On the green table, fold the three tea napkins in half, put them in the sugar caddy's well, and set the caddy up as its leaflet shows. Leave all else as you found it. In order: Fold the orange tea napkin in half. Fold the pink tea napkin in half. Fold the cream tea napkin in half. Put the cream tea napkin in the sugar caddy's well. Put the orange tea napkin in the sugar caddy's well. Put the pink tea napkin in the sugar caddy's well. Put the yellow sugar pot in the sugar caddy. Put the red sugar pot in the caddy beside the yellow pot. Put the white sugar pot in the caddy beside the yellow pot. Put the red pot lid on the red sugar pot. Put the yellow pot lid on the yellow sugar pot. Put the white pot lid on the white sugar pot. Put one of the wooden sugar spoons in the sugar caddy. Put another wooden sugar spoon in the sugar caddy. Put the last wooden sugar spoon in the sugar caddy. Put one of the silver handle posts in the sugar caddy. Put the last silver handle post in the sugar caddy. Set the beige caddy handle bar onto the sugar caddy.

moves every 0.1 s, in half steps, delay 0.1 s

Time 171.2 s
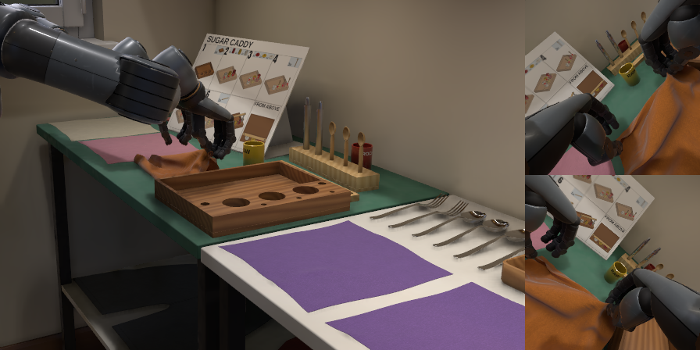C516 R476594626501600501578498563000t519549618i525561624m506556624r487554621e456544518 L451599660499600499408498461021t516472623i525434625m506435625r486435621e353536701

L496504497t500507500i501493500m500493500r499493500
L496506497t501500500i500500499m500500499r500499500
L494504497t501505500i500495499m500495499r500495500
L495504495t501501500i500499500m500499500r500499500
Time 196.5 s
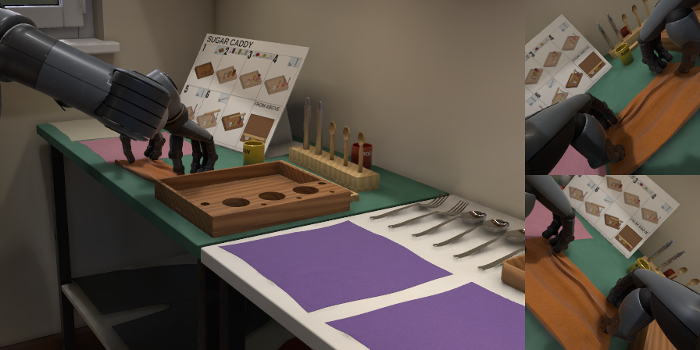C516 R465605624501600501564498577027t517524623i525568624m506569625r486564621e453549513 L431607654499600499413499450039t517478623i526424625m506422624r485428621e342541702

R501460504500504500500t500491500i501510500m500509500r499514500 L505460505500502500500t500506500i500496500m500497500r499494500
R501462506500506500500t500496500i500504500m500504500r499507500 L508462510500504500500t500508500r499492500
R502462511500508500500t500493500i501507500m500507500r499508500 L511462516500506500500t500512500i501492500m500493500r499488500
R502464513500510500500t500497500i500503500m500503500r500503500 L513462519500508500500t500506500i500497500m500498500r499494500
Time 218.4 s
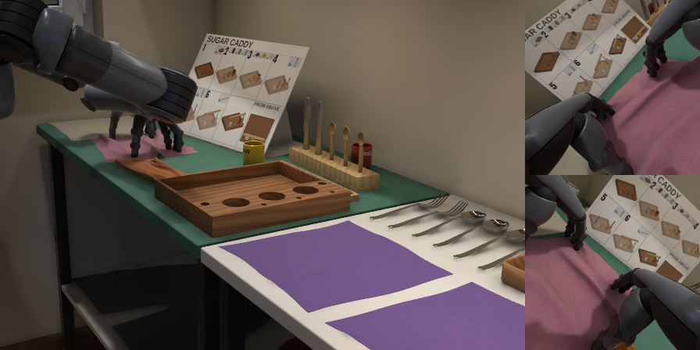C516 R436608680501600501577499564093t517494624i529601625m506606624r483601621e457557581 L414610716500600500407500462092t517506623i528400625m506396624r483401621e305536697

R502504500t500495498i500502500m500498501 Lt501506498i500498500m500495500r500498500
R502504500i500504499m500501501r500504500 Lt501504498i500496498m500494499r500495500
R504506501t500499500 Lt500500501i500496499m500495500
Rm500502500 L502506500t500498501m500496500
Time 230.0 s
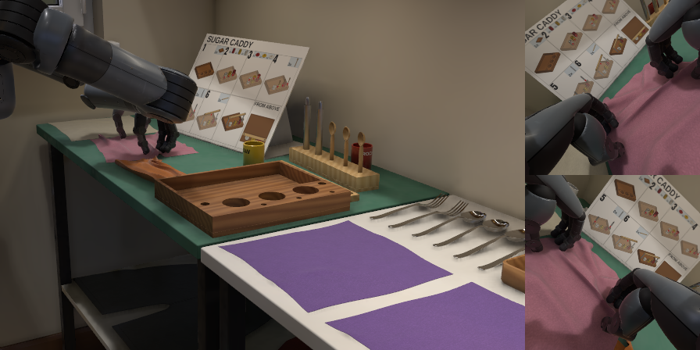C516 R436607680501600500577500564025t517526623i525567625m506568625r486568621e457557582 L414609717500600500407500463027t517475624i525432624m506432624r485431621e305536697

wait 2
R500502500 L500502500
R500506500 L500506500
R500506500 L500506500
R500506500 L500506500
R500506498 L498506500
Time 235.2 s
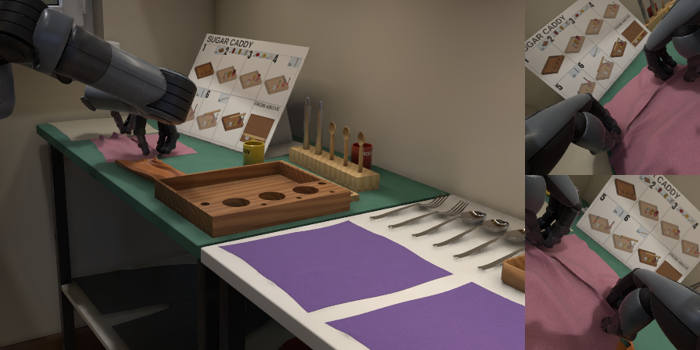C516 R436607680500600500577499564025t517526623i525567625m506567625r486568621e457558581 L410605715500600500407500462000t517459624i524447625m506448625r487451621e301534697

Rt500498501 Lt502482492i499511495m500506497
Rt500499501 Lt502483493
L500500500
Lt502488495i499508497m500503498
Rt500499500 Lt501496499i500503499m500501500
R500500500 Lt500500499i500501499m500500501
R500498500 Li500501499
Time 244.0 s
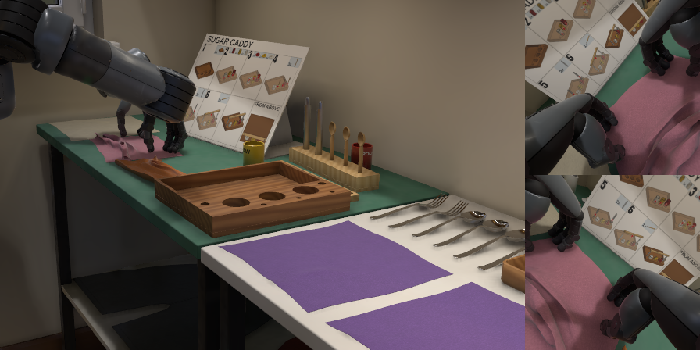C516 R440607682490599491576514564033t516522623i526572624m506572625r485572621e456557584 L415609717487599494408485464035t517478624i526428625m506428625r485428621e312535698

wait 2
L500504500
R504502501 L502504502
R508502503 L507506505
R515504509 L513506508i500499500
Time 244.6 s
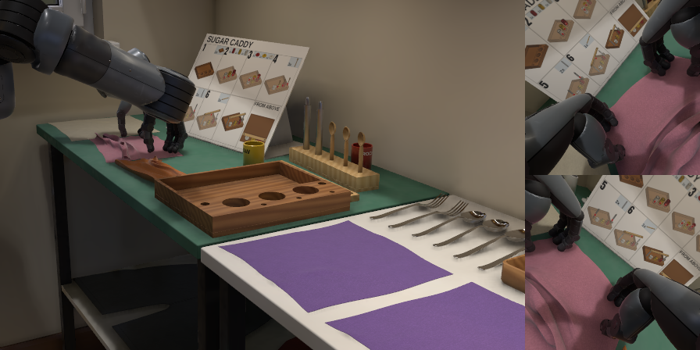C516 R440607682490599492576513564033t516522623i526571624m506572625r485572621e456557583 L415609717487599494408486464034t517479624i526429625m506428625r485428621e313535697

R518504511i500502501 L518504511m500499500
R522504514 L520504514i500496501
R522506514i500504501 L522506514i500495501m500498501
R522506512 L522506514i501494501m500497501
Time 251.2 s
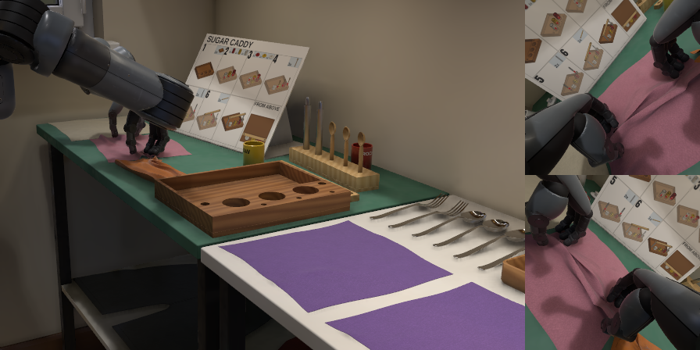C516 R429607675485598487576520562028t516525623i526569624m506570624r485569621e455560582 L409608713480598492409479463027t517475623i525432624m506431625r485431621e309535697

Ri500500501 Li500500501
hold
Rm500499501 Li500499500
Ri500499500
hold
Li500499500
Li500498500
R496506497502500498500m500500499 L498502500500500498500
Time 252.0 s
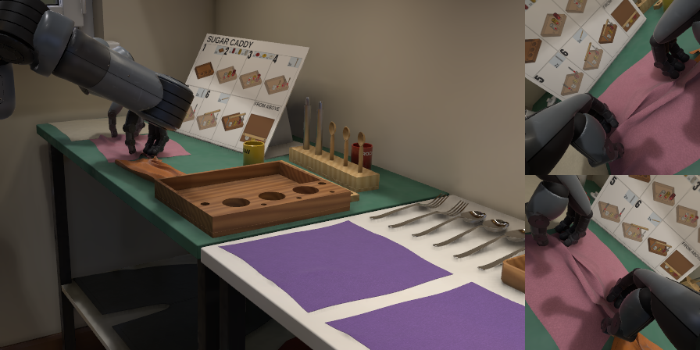C516 R429606675485598487576520562028t516525623i526569625m506569625r485569621e455560582 L409608713480598492409479463027t517475623i525432624m506431625r485431621e309535697

R496506497508500491500 L496506499504500489500
R494508497510498488500m500501499 L494506497507500483500
R494508497513498486500 L494506497508500479500i500498501
R494506497511500486500 L496506499508500481500
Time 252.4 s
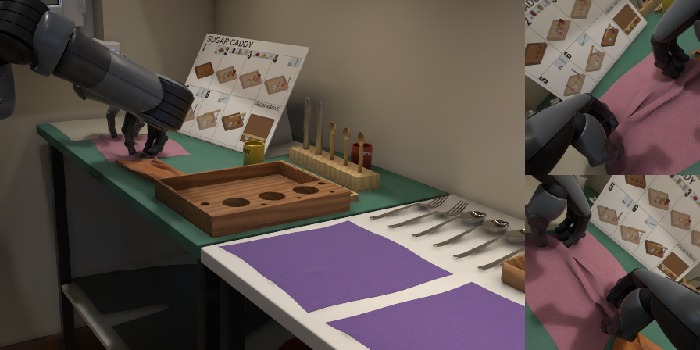C516 R429607675491599492576512563028t516525623i526569625m506569624r485569621e455561581 L409609713487599495408486463028t517475623i526431624m506431624r485431621e305536697

R496506497508500489500m500500501 L498506500505500485500i500498501m500499500
R498506498505500493500 L498506500504500491500
R500506500503500496500
L500506500
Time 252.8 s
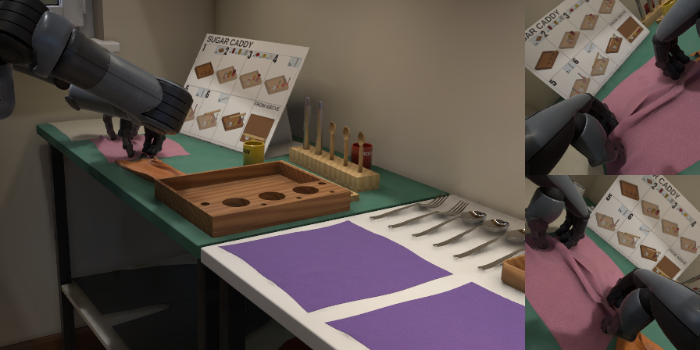C516 R428607674500600499577501564028t516525623i526569625m506569625r485569621e455562580 L408609713499600500407499462028t517475623i525432625m506431624r485431621e299538695

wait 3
Li500497500
L502506500500500500500
hold
Li500497501m500501500
Lt500496500i500503500m500505500r501506500
Li500504500
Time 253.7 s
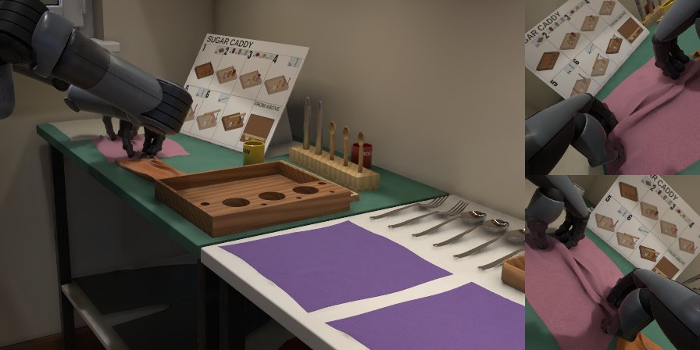C516 R428608674501600499577500564027t516525623i525569625m506569625r485569621e455562580 L408610713499600500407499462028t517475623i526431624m506431624r485431621e299539695

L500508502i500505500m500505500r501506500
Lt500495500m500505500r501506500
Ri500501499 Li499506500m500505500r501506500
L500506500t500496500i500501500m500505500r501506500
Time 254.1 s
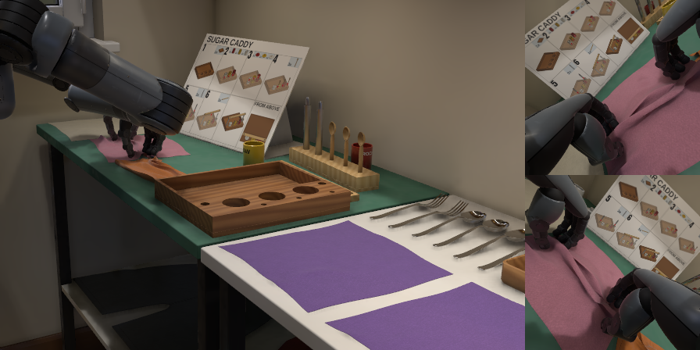C516 R428608674501600499577500564027t516525623i525569625m506569625r485569621e455562580 L408609713500600500407500462022t516473623i525433625m506437625r486439621e299539695

L498508500t500495500m500505500r501506499
Lt500495500m500505500r501506499
Ri500500501m500501501 Lt500495500m500505500r501506500
Lt500494500m500505500
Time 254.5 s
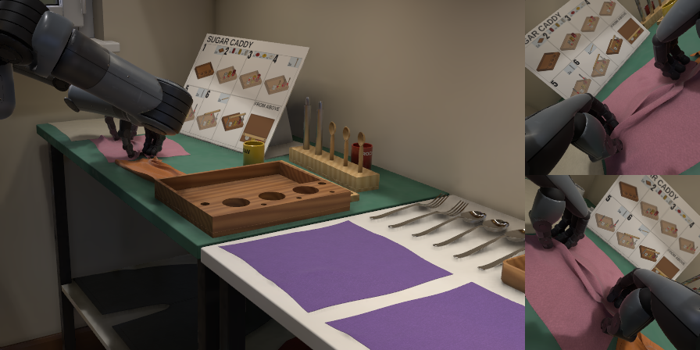C516 R428608674501600499577500564028t516525623i526569624m506569624r485569621e455562580 L408609713500600500407500462014t516468624i525433625m506443625r487446621e299539695

L500506502t500494500m500505500r500504500
Lt500498499m500506499
Lm500506499
Lt502483495i499510498m500504498r500496500
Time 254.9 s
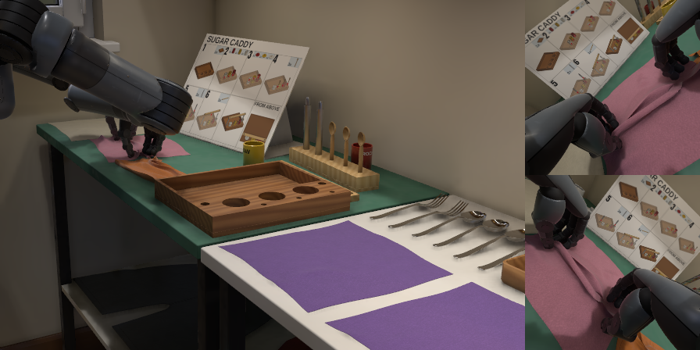C516 R428607674501600499577500564028t516525623i526569625m506569625r485569621e455562580 L408609712499600500407499462009t516466625i525433625m506447625r487451621e299539695

Rm500501500 Lt504469488i499517495m500506496
Lt506460480i498523491m500509494
L500506502t505464480r500499500
Lm500512493
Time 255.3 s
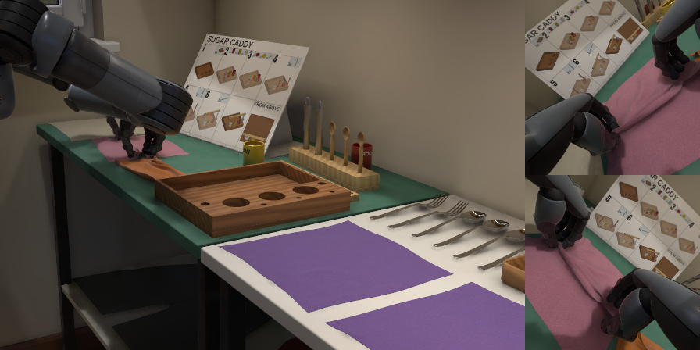C516 R428608674501600499577500564028t516525623i526569625m506569625r485569621e455562580 L408609712499600500407499462000t518458623i524442623m506448625r487448621e299539695

Lt505466480i499516493r500501500
hold
hold
hold
L502508502m500513494
hold
L502506502
Lm500513493
hold
hold
Rm500500501
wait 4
R500506500500500500500
hold
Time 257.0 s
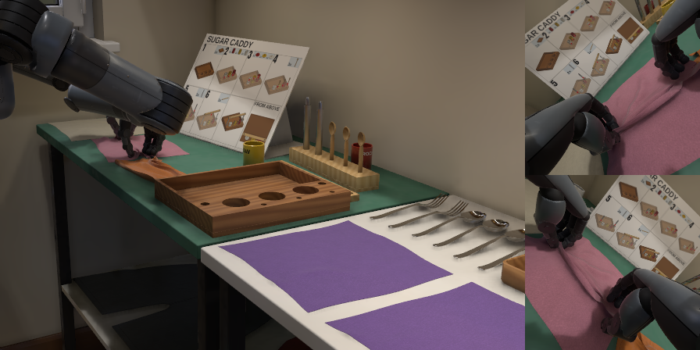C516 R428607674501600499577500564028t516525623i526569625m506569625r485569621e455562580 L408609712499600500407499462000t518457622i525442623m506449625r487449621e299539695

hold
R502508500t500504500i500495500m500494500r500495500
hold
Rt500504500i499494500m500497500r500495500
Rt500504500i499494500m500500499r500494500
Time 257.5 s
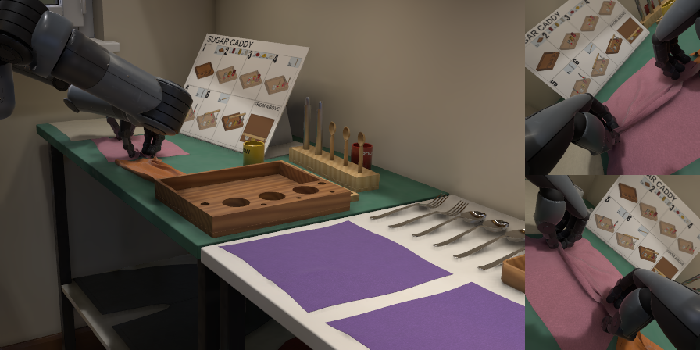C516 R428607675501600500577499564023t516527623i525566625m506567625r486566621e455562580 L408610712499600500407499462000t518457622i525442623m506449625r487449621e299539695

R500506500i499494499r500495500
Rt500504500i500497499r501494500
R500508500t500504500i500498499r501494500
Rt500504500r501494500
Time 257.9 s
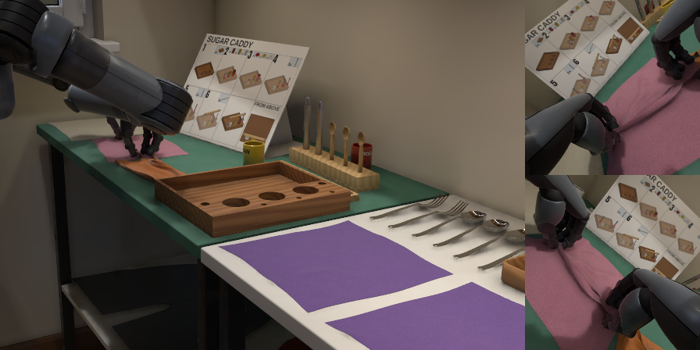C516 R428607675501600500577499564017t516531623i525563625m506567624r486559621e455562580 L408610712499600500407499462000t518457622i525442623m506449625r487449621e299539695

Rt500504500i500499500r501494500
Rt500504500r501494500
Rt500504500i500499500r501494499
Rt500504500
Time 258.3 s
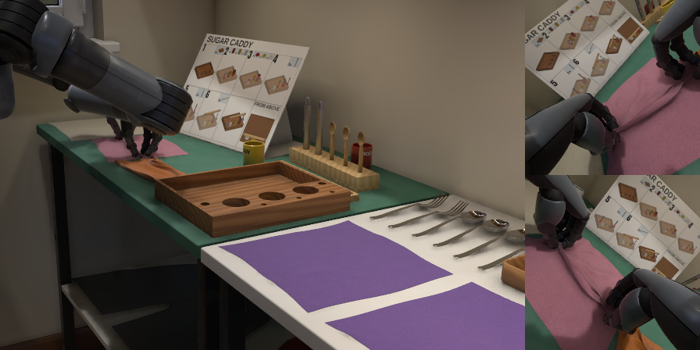C516 R428608675501600500577499564013t517536623i525563625m506567624r487552622e455562580 L408609712499600500407499462000t518457622i525442623m506449625r487449621e299539695

Rt500504500
Rt500504500r500499500
Rt500504500
Rt500504500
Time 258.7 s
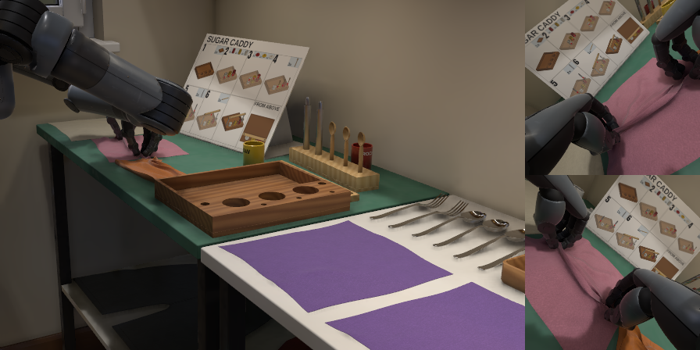C516 R428607675501600500577499564008t517541624i525564625m506567624r487548621e455562580 L408610712499600500407499462000t518457622i525442623m506449625r487449621e299539695

Rt500505500
Rt502512495i499491497m500496499r499511500
Rt504526487i499483494m500491497
Rt506534478i498476490m500488496r499508500
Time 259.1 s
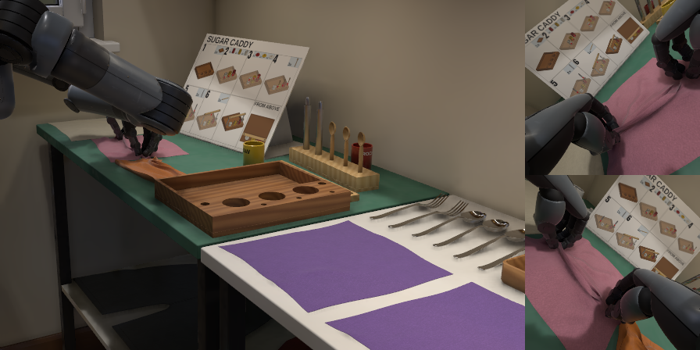C516 R428608675501600500577499564001t517547623i525563625m506567624r487550621e455562580 L408610712499600500407499462000t518457622i525442623m506449625r487449621e299539695

Rt505526483
Rt506523485
R500506498t501487506i500503501m500502502r500499500
R502502500500500500500t501490505m500499502r500495500 L502502502
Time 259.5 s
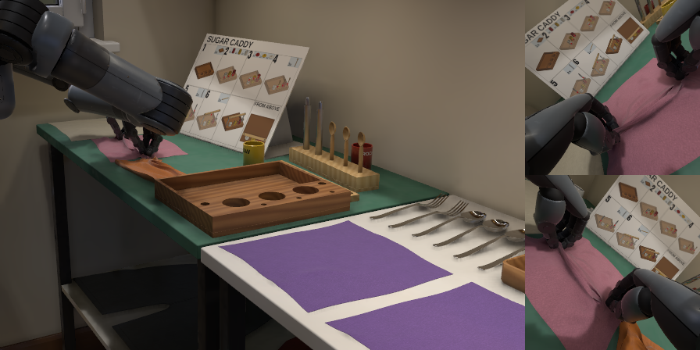C516 R428608675501600500577499564000t516557618i525560624m506561623r486558621e455562580 L408610712499600500407499462000t518457622i525442623m506449625r487449621e299539695

R502502502m500498501
Ri500501500m500496500r500495500 L502502502
Rm500496500r500495500
Rm500496500r500495500
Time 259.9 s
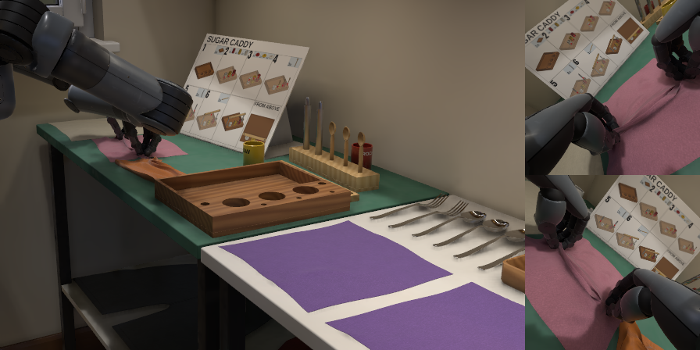C516 R428608675501600500577499564000t516547623i525561624m506559624r487552621e455563580 L408609712499600500407499462000t518457622i525442623m506449625r487449621e299539695

Rm500495500
Rm500495500
Rm500495500
Rm500494500
Rt500501500m500498499r500502500
Rt502516494i499492498m500495497r500505500
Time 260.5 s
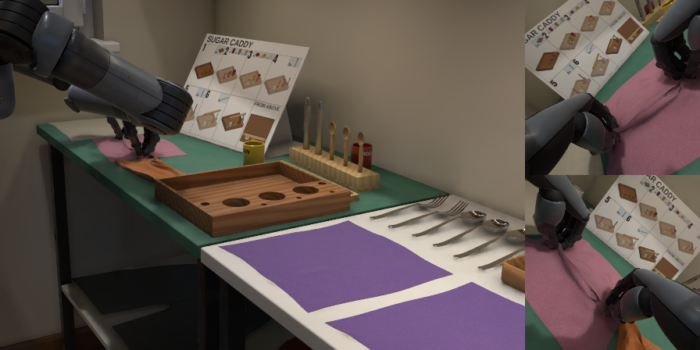C516 R429607675501600500577499564000t517546624i525562624m506555625r487548621e455562580 L408609712499600500407499462000t518457622i525442623m506449625r487449621e299539695

Rt505530485i499484494m500491495
Rt506536478i498480491m500488493
Rt506532480m500488494
hold
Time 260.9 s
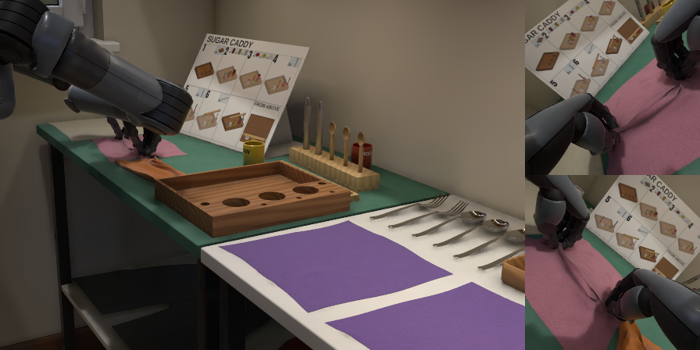C516 R429608675501600500577499564000t516553621i525559624m506555624r487552621e455562580 L408609712499600500407499462000t518457622i525442623m506449625r487449621e299539695

hold
R500500500 L500500502
R500496500 L500496502
R500490500 L500490502
R500484500 L500484500
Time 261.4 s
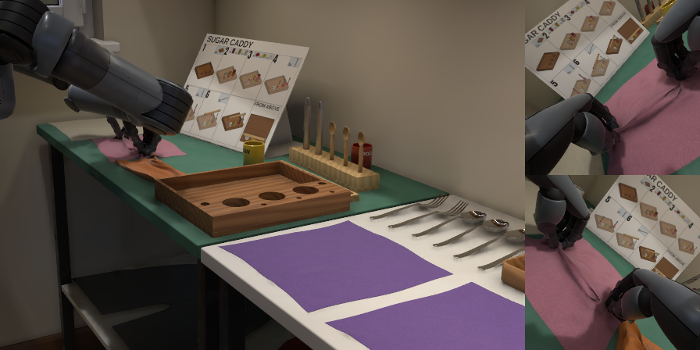C516 R428607675501600500577499564000t516553621i525559624m506555624r487553621e455562580 L408609713499600500407499462000t518457622i525442623m506449625r487449621e298538695

R500480500 L500480500
R500478500 L500478500
R502480500 L502480500
R502482500 L502482500
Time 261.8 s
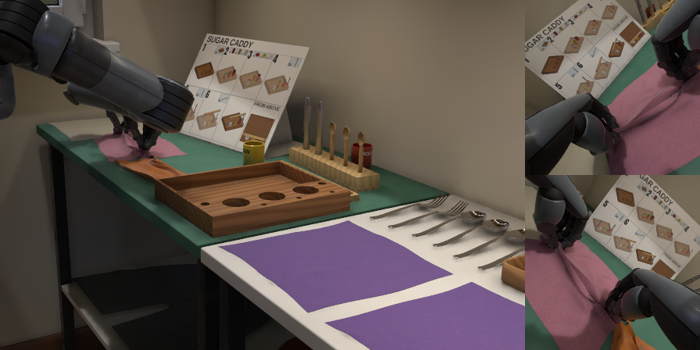C516 R428603675501600500577499564000t516553621i525559624m506555624r487553621e456561580 L408605713499600500407499462000t518457622i525442623m506449625r487449621e298536696

R500488500 L500486500
R498492500 L500492500
Rt506526481 L500496498
Rt506524484i499483493m500489495
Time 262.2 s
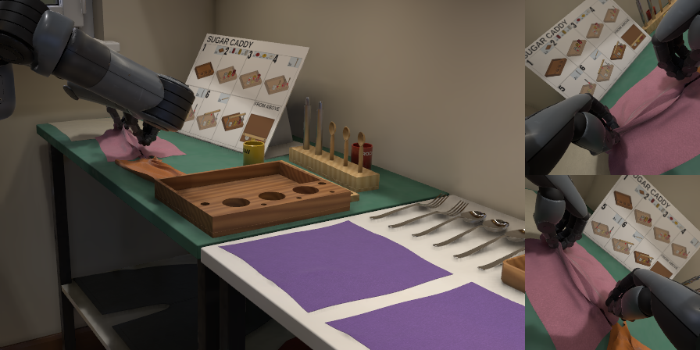C516 R428600675501600500577499564000t516553621i525559624m506555624r487553621e456561580 L408602713499600500407499462000t518457622i525442623m506449625r487449621e298535696

Rt504516489i499488496m500492497 L500500500
Rt502509494i499493498m500494498
Rt501502497i500498499m500497499
Rt500495500i500503501m500500501 L498498500
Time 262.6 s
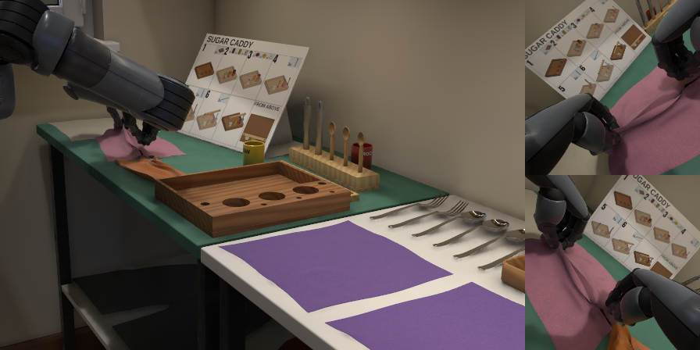C516 R428600675501600500577499564000t517550621i525559624m506553624r487553621e456561580 L408602713499600500407499462000t518457622i525442623m506449625r487449621e298535696

Rt500494501i500504502m500501501 L498496500
R500498500t499493502m500503501r500501500 L500492500
R502496500t498489502i500500501m500505501r500504500 L500488500
R502494500t499486502i500501500m500508501r499508500 L500486502
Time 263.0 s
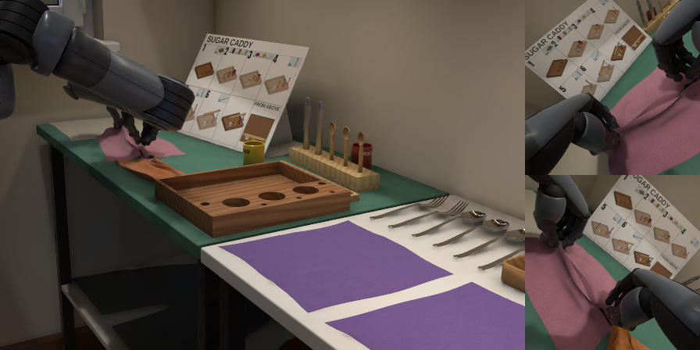C516 R428600675501600500577499564000t517543622i525562626m506555626r487553621e456561580 L408601713499600500407499462000t518457622i525442623m506449625r487449621e297535696

Rt500491501i500498500m500504500r500505500 L500486502
R500496500t500491500i500503499m500506499r499507500 L500486502
R500496502t500497500i500501499m500502499r500503500 L500486500
R500494502t500494500i500505499m500506499r499506500 L500486500
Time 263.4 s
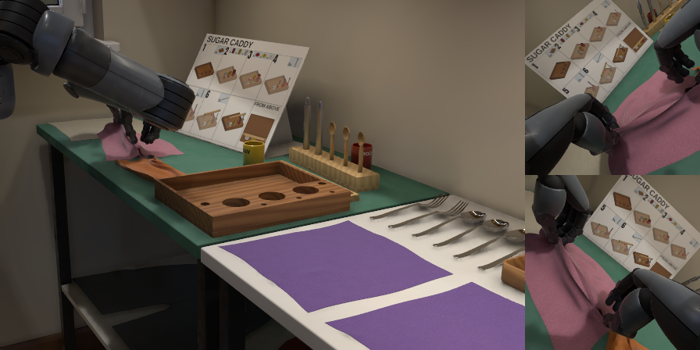C516 R429599675501600500577499564015t516531623i525563625m506562625r486561621e456560581 L408598713499600500407499462000t518457622i525442623m506449625r487449621e297533696

Rt501497501i500503500m500503500 L498486502
R500496500t501494500i501505500m500506500r499506500 L498486502
R500496500t501497500i500503500m500503500 L498486500
R500496500502500498500t500495500i500505500m500505500r500505500 L500486500
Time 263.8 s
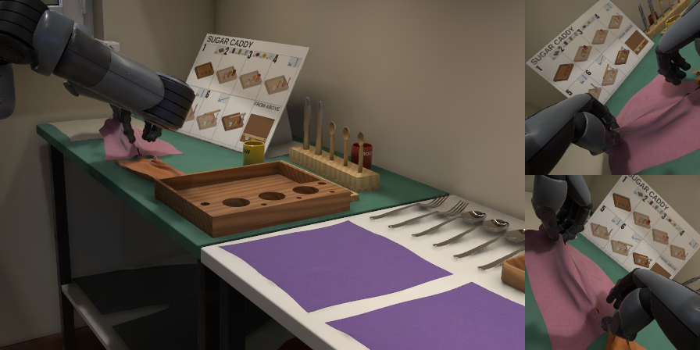C516 R429598675501600500577499564025t517526623i525567625m506568625r486567621e456560581 L408595713499600500407499462000t518457622i525442623m506449625r487449621e296532696

R500496500t500498500i500502500m500502499r500502500 L500486502
R500496500t500495500i500505500m500505499r500505500 L500486502
R502496500t500498500i500502500m500502500r500503500 L500486502
R500496500t500494500i501506500m500506500r499506500 L500486500
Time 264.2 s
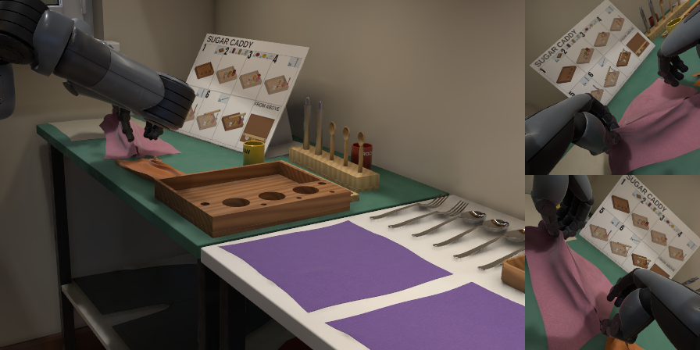C516 R429598675502600501577498564034t517522623i526572625m506572624r485572621e456560581 L408592714499600500407499462000t518457622i525442623m506449625r487449621e296530696

R500496500t500497500i500503500m500503500r500503500 L498488500
Rt500496500i500504500m500504500r500504500 L498492502
R500498500r500502500 L500494502
hold
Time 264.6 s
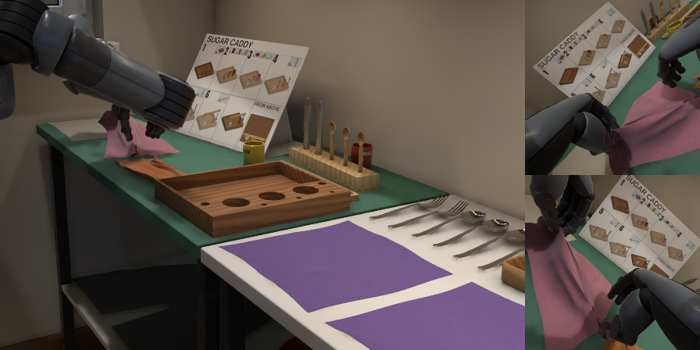C516 R429597675501600501577498564042t517517623i526576625m506576624r485577621e456560581 L408590714499600500407499462000t518457622i525442623m506449625r487449621e296529696

hold
hold
R503502505500498502500r500499500
R509504508497498504500t500502500i500497500m500498500r500497500
R518506513495496505500t501507500i500496500
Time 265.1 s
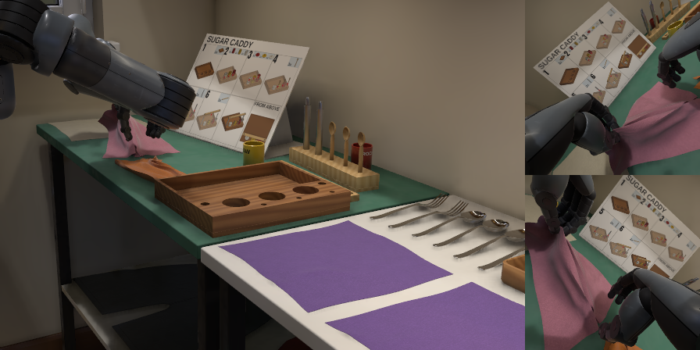C516 R429597676501600501577499564044t517516623i526577625m506577624r485578621e456560581 L408590714499600500407499462000t518457622i525442623m506449625r487449621e296529696

R523508520492494509500t500502500i500498500e505486507
R528510525490492510500t500504500i500498500m500499500r500497500
R530512526490492510500t501514497i499492498m500495499r500495500
R530514526490494510500t500503500i500496500m500496500
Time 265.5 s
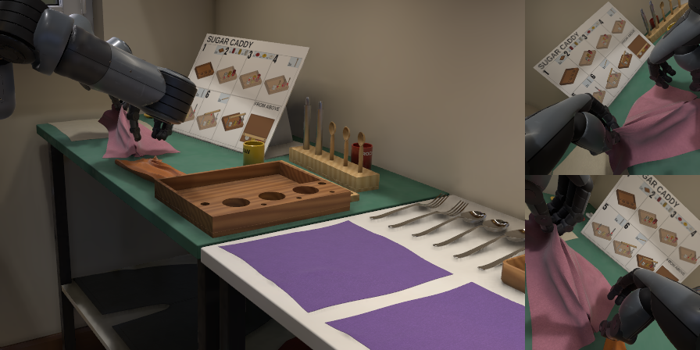C516 R434599680495600495574507567038t517520623i526574625m506575624r485574621e457557582 L408590714499600500407499462000t518457622i525442623m506449625r487449621e296529696

R528516525492494511500i500500501m500500501r500498500
R519522516495496507500t500508499i500495500m500497500
R509526506498498502500t500498501i500500501m500498500
R502522502i500501500
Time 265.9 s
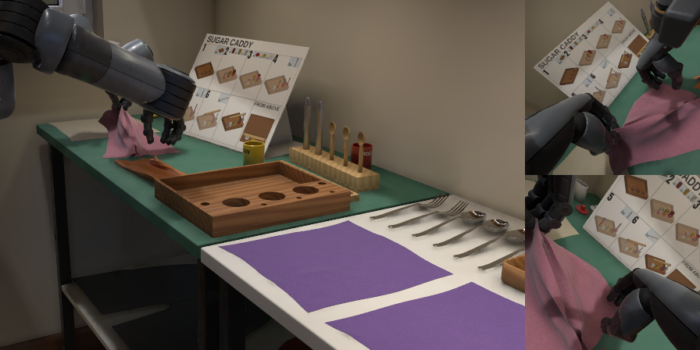C516 R439602684488599488570517570028t517527623i526570625m506572625r485570621e456556585 L408590714499600500407499462000t518457622i525442623m506449625r487449621e296529696

R500514500i500503500
hold
hold
R500500500
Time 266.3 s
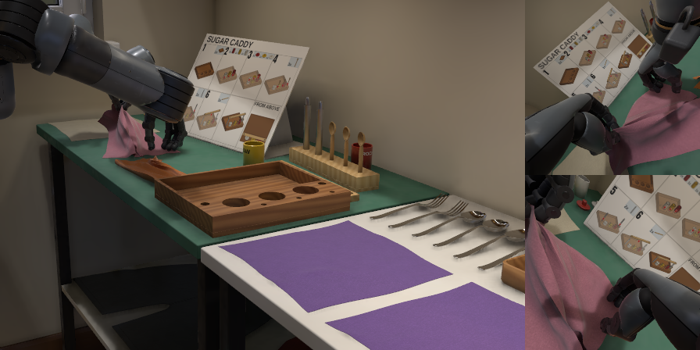C516 R439606685489599488570517570029t517524624i526570625m506570624r485570621e455558585 L408590714499600500407499462000t518457622i525442623m506449625r487449621e296529696

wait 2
R500502500
hold
R498504498
hold
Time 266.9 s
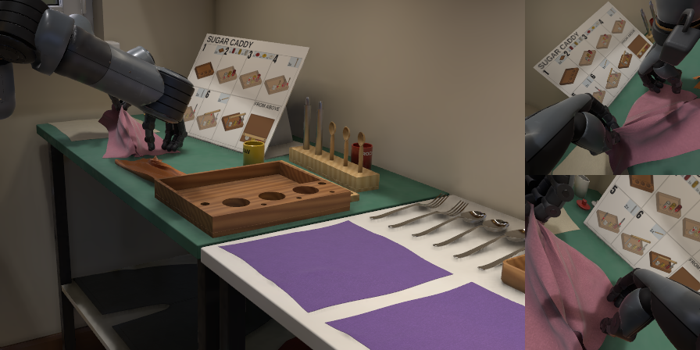C516 R439606685489599488570516570030t517524624i526570625m506570624r485570621e455558585 L408590714499600500407499462000t518457622i525442623m506449625r487449621e296529696

R500504500
R500504500
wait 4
R502504500
R507504505
R513504508i500500501
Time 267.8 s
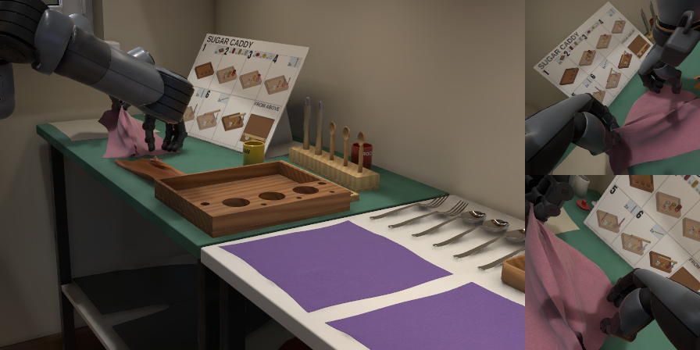C516 R440607685489599489570516570029t517524624i526569624m506570624r485570621e455558585 L408590714499600500407499462000t518457622i525442623m506449625r487449621e296529696

R516504511i500502501 L500500500
R518504513
R520504514i501506501
R522506514m500502501
